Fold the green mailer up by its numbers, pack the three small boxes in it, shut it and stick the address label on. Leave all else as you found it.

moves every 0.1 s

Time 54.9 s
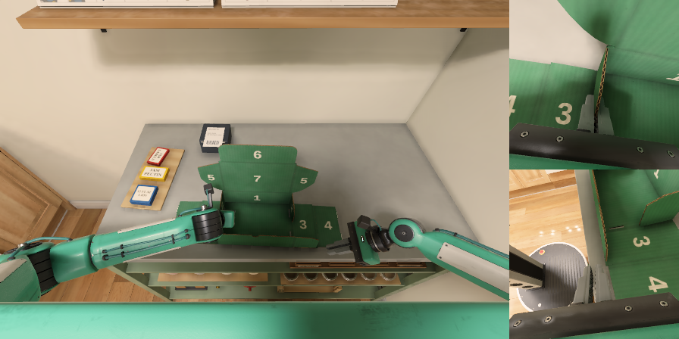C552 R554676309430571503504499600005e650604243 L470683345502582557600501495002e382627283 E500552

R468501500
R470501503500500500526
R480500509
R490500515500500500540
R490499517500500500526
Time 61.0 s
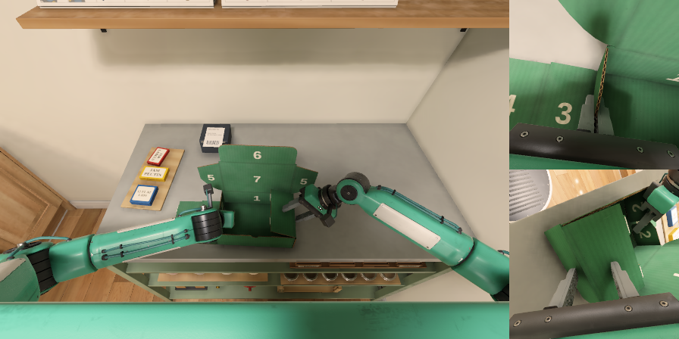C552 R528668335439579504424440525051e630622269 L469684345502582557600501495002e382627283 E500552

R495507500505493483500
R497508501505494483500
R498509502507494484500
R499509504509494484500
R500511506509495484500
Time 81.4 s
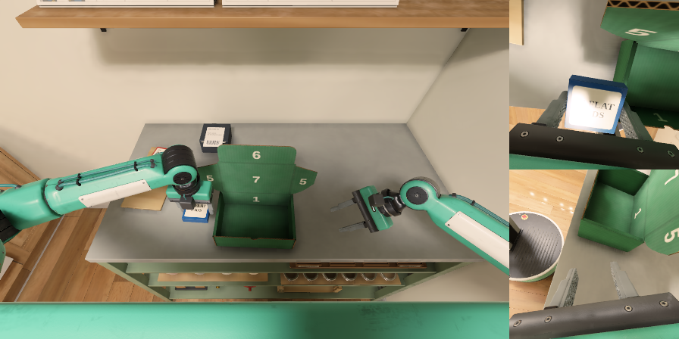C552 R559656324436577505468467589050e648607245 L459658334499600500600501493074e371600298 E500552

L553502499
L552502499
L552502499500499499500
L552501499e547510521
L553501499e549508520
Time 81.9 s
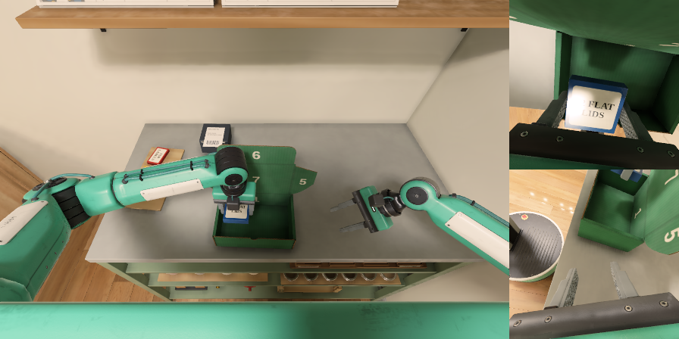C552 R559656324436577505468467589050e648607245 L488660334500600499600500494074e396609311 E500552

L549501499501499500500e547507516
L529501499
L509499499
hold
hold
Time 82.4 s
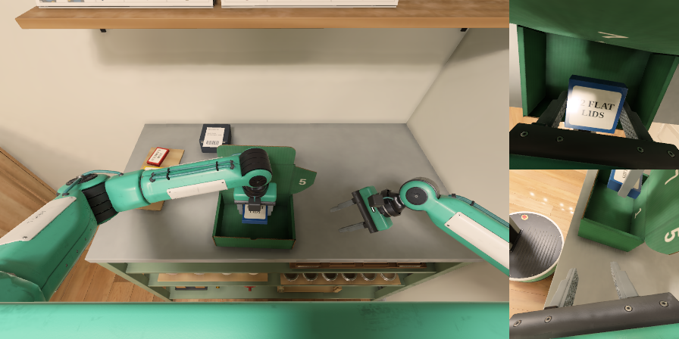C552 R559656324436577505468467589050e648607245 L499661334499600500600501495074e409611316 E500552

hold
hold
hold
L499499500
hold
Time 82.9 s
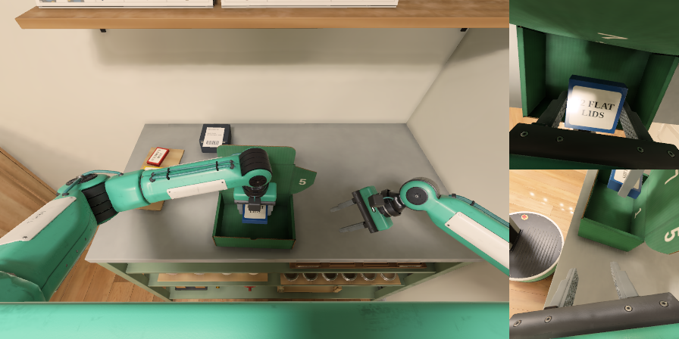C552 R559656324436576505468467589050e647607245 L499661334499600500600500495074e408611315 E500552

hold
hold
hold
L499521499
L499542499
L499548499
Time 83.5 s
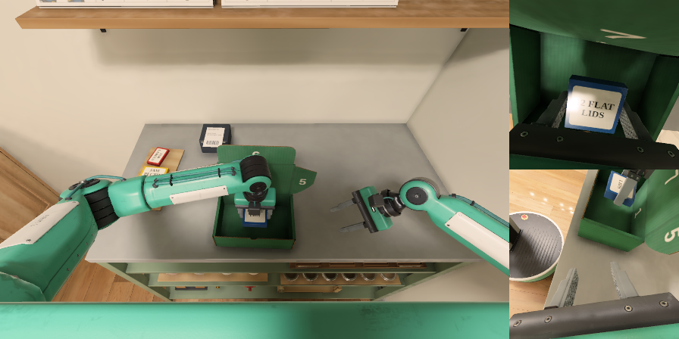C552 R559656324436576505468467589050e647607245 L499670334499600500600501495074e409615313 E500552

L499544499
L499535498e503510493
L499523498500500500513
L499511500
hold
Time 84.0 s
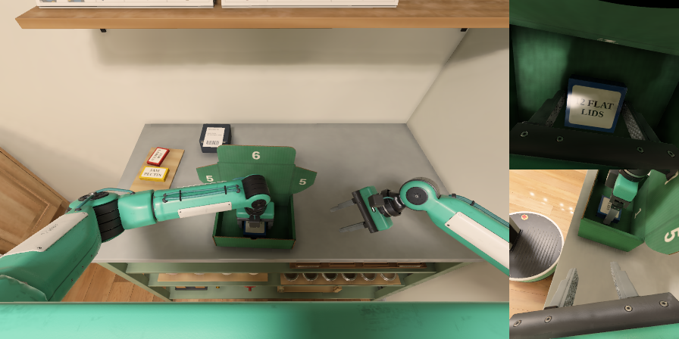C552 R559656324436576505468467589050e648607245 L498687334499600500600501495087e411620309 E500552

hold
hold
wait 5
L498476498
L498453498
L499446499
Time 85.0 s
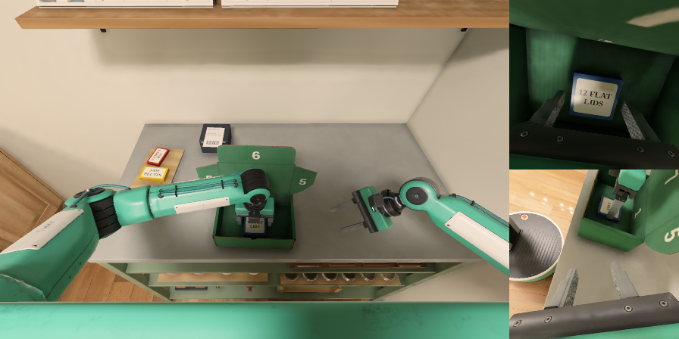C552 R559656324436576505468467589050e648607245 L498677334499600500600501495087e409617311 E500552

L496449499e494480513
L482460500501501500500
L466476499501502500497
L453488498502502499500
L447493499502502499500
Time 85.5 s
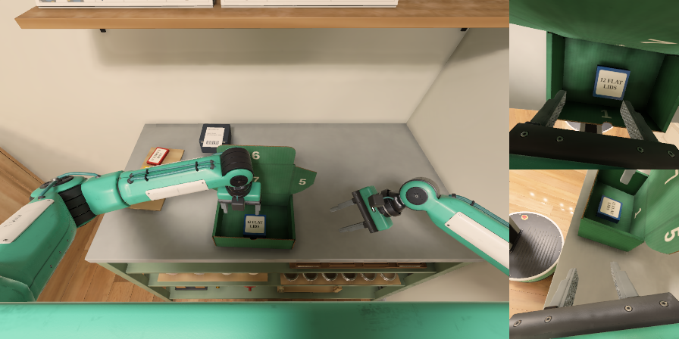C552 R559656324436576505468467589050e647607245 L485659334500600502600500493084e395609311 E500552

L445495499502502500500
L446495499502502500500e453482477
L447496498502502500500e454480475
L447496499502502500497
L448496502502502500500
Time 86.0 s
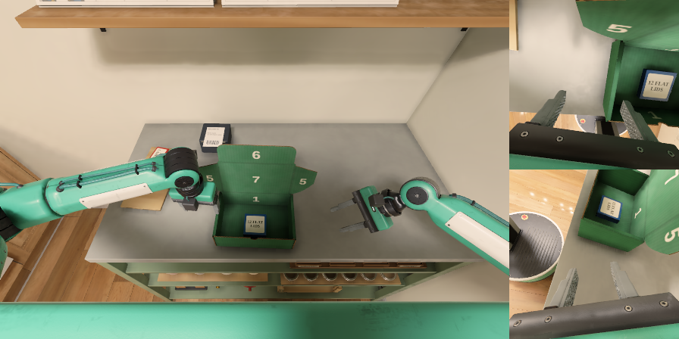C552 R559656324436576505468467589050e648607245 L456656334501600506599500488084e369599297 E500552

L450497506502502500500
L455500513502502500500
L461502520502502500500
L466504529502502500500
L470506537502502500500
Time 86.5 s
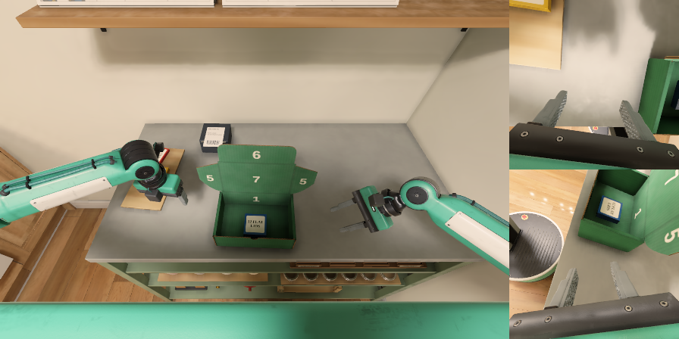C552 R559656324436577505468467589050e648607246 L432657344502600509599499484081e356591285 E500552

L474508542502502500500e503497506
L476508545503502500500e506498510
L477508546503502500500e509500513
L477509546503502500500
L477509547503502500500
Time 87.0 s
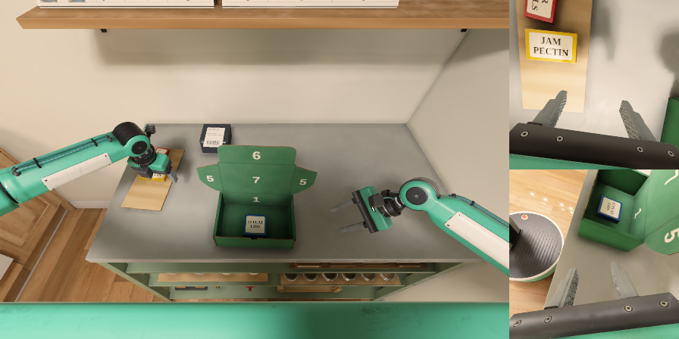C552 R559656324436577505468467589050e648607245 L419662369503599513598500480081e360591290 E500552

L478508546503502500500
L478508547503502500500
L478509546
L477509546502502500500
L477509547503502500500e528503527
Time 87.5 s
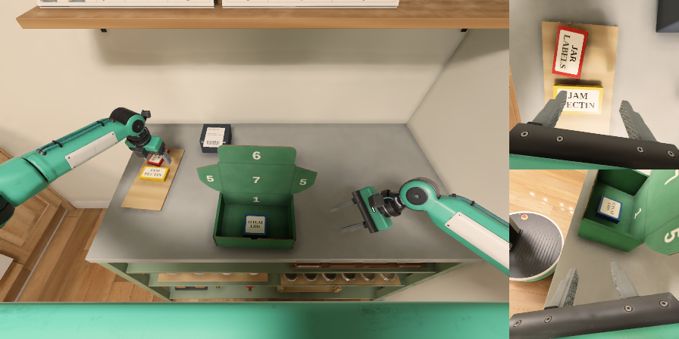C552 R559656324436577505468467589050e648607245 L406668395504599516597500476081e370594301 E500552

L478509547503502500500e533501530
L480508543503502500500
L488504526
L497500508
hold
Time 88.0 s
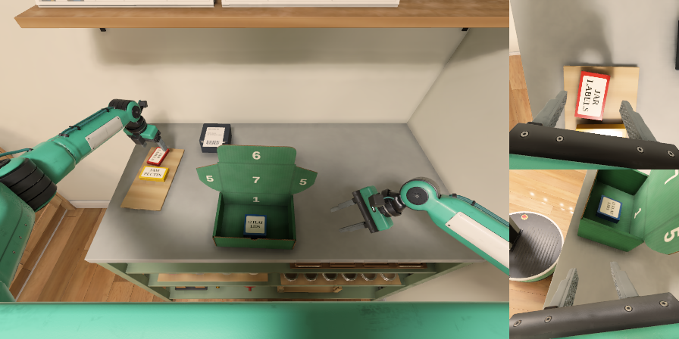C552 R559656323436577505468467589050e648607244 L397671412505598519597500474081e383594311 E500552

hold
hold
hold
hold
L501499499
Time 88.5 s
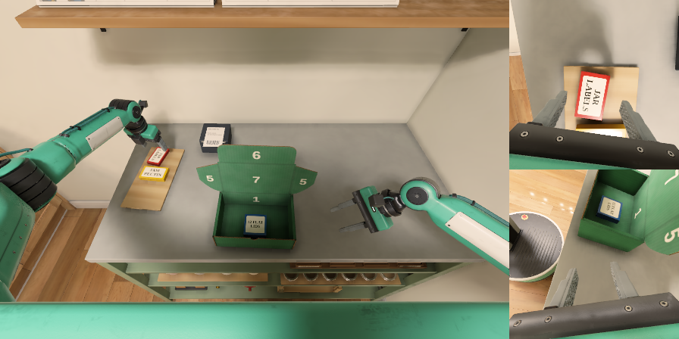C552 R559656324436577505468467589050e648607245 L397671412505598520597500474081e383594312 E500552

hold
hold
hold
L499512499
L499524499
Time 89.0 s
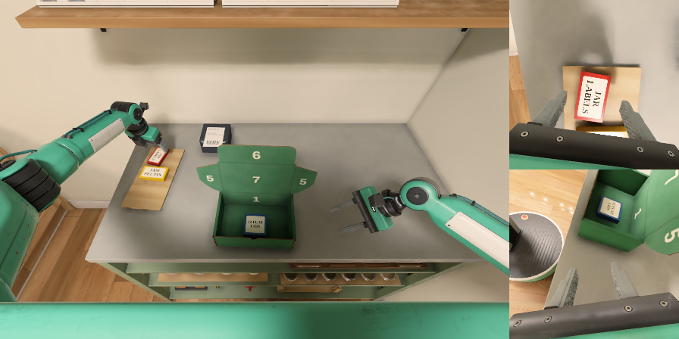C552 R559656324436577505468467589050e648607245 L397675412505598520597500474081e384595312 E500552

L500528499500501500500
L499526499
L499517498
L500507498
L500501498
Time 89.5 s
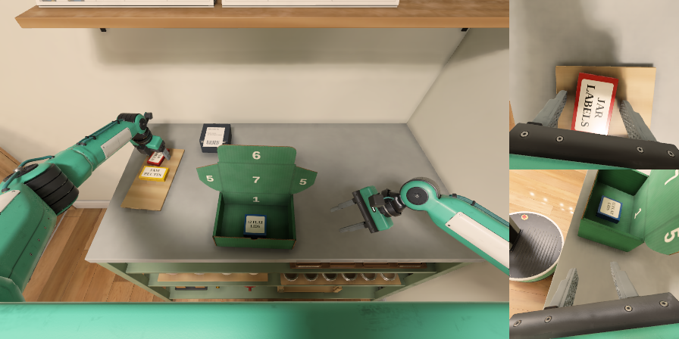C552 R559656324436577505468467589050e648607245 L397684412505598520596501473081e390600313 E500552

hold
hold
L500501498500500500471
hold
hold
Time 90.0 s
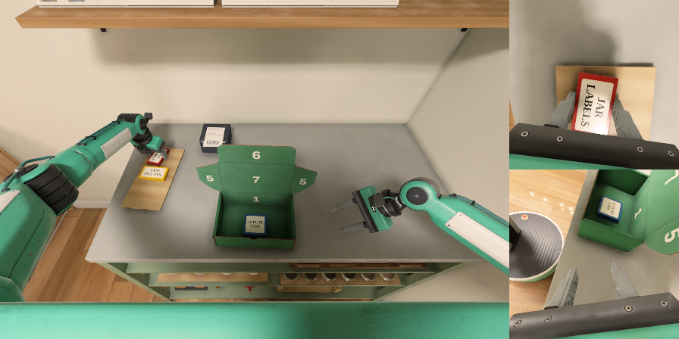C552 R559656324436577505468467589050e648607245 L397684413505598520596501473054e390600313 E500552

L500501499500500500496
L500498499
L501482498
L502465496
L506464484500499499500e471485487
L513474470e467489480
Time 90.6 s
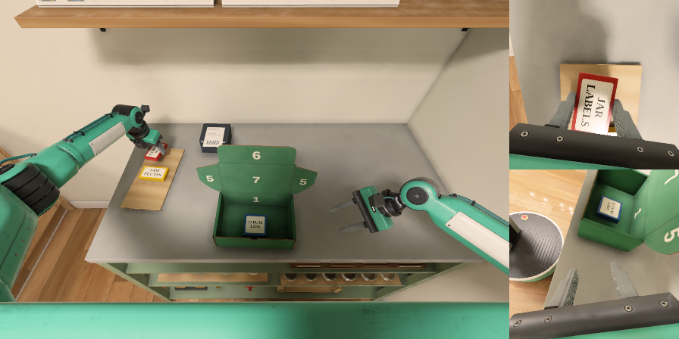C552 R559656323436576505468467589050e648607245 L398674409505598520597501474054e381596309 E500552

L519483458500499500500e467494475
L522489453500498500500e470497474
L524490451499498499500
L524491451499498499500
L524490452500497499500
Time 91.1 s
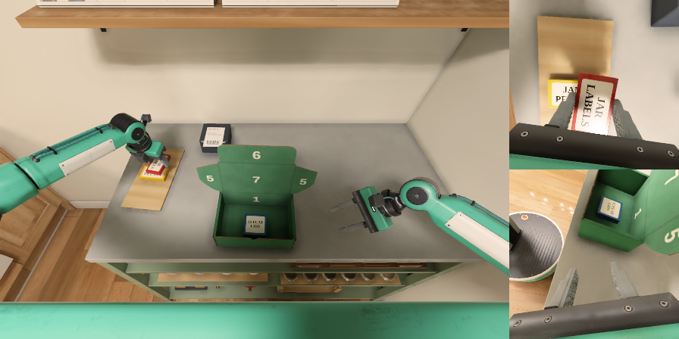C552 R559656324436577505468467589050e648607245 L410667385504598521597501477054e364593295 E500552

L524491451
L524491451499498500500
L524491451499498500500e489496486
L524491452499498500500e490495488
L524491452499498500500
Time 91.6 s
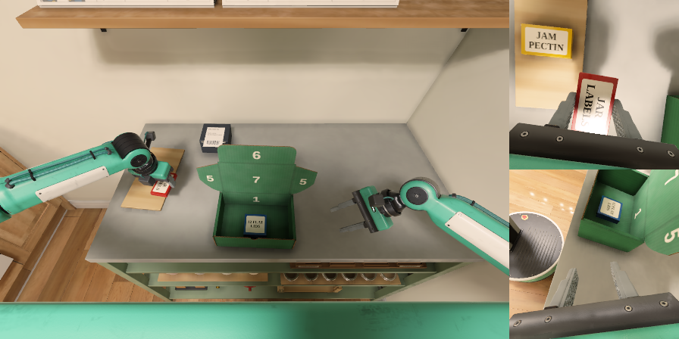C552 R559656324436577505468467589050e648607245 L424662359503598521598501482054e356591285 E500552

L525491452500498499500
L526492456500498499500
L530494463499498500500
L535495470499497500500
L541497479
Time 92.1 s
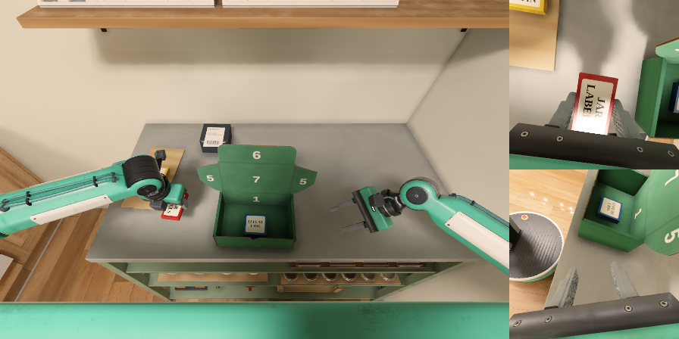C552 R559656324436577505468467589050e648607246 L440658338503598520599500486054e357595284 E500552

L545499486500498500500e528519526
L550501493500498500500e536521532
L552501498500498500500e542523533
L553502499500498500500e545522531
L554501499500498499500
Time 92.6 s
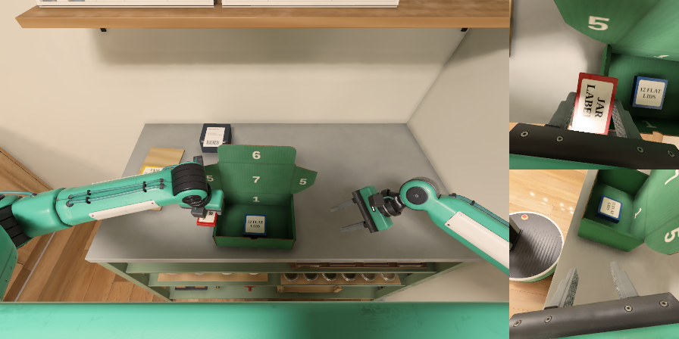C552 R559656324436577505468467589050e648607245 L467659334501598520599501490054e377606300 E500552

L553501500500498499500
L552502500500498500500
L553502499501498500500
L550502499501498499500e549509517
L529500499
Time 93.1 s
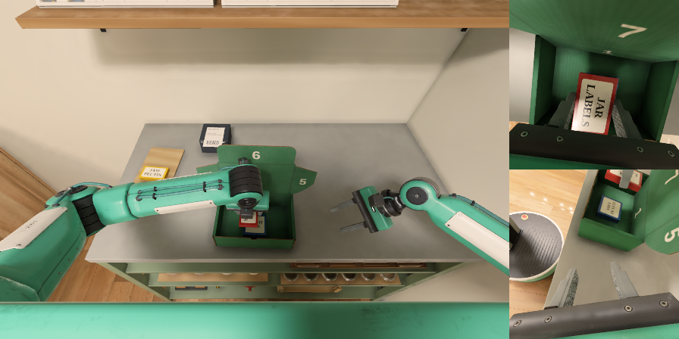C552 R559656324436577505468467589050e647607245 L496661334501598521600501494054e405615311 E500552

hold
L498499499
L497500499500500500500
L499503499
L500517499
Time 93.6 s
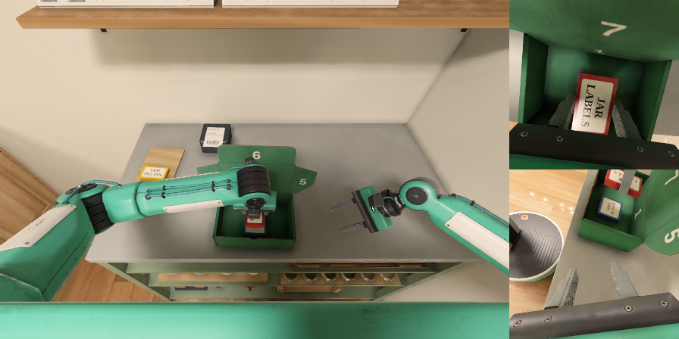C552 R559656324436577505468467589050e648607245 L499661335501598521600500494054e407616312 E500552

L500532499
L499536499
L498534499
L498526499
L499518499500500500513
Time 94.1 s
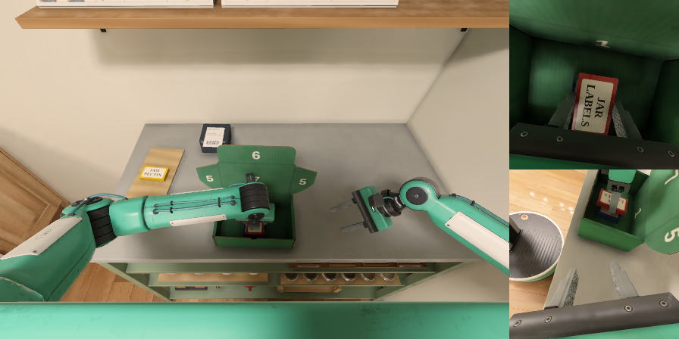C552 R559656324436577505468467589050e648607245 L499679334501598521600500494054e407622307 E500552

L500508499
L499502499e500498502
hold
hold
hold
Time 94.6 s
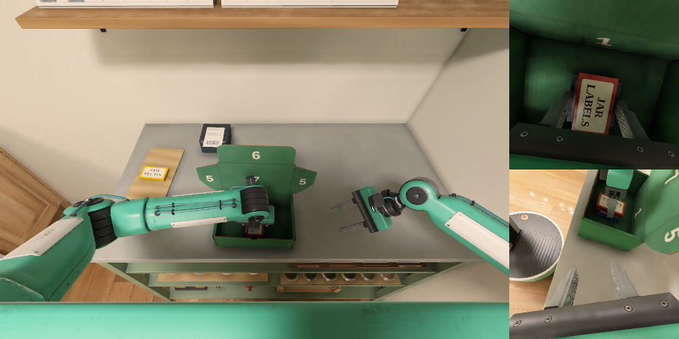C552 R559656324436576505468467589050e648607245 L499681334501598520600501494067e407622307 E500552

hold
hold
L499499499
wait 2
L498476499
L498455499
L495451499500498500500e495483512
L488457498500496500503e491484509
